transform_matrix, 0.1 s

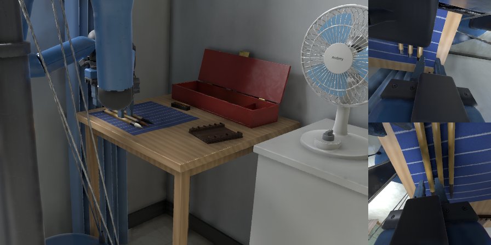R 304 56 796, 0 0 -100, 100 -2 0, 26. L 279 176 817, 0 0 -100, -100 2 0, 26. Base. Camera -483 -1065 1226, 66 68 -32, 73 -68 3
right matrix: 0.020 1.000 -0.003 0.304 1.000 -0.020 -0.001 0.056 -0.001 -0.003 -1.000 0.796; gripper: 0.026
left matrix: -0.023 -1.000 0.002 0.279 -1.000 0.023 0.000 0.176 0.000 -0.002 -1.000 0.817; gripper: 0.026
base: 0.000 0.000 0.000

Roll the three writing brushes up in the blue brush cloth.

right matrix: 0.020 1.000 -0.004 0.291 1.000 -0.020 -0.002 0.034 -0.002 -0.004 -1.000 0.801
left matrix: -0.023 -1.000 -0.002 0.277 -1.000 0.023 0.001 0.169 -0.001 0.002 -1.000 0.797
